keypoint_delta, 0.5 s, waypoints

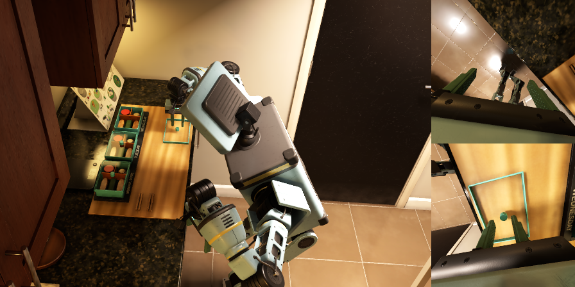R -95 1385 1643, 0 100 0, -100 0 2, 35. L 17 1238 906, 0 100 0, -50 0 86, 110. Base. Camera 1446, 4 67 74, 100 -6 0

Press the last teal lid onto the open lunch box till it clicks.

R499522498500499500500500500 L500500500 B500500500
